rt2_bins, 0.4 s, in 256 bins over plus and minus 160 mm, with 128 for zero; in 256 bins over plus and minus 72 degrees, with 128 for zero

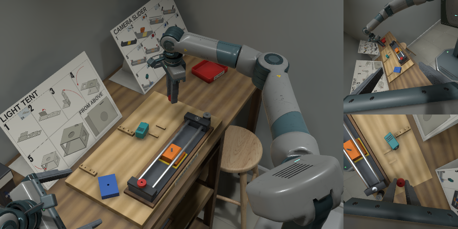R 599 -633 920, 1 0 -100, 74 -67 1, 28. L 528 17 1153, -8 -78 -62, -81 41 -41, 128. Base. Camera 92 439 1983, 31 -65 -70, -90 -43 0

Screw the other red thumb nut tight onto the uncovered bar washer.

0 97 135 141 128 128 204 255 128 128 128 128 128 128 0 128 128 128
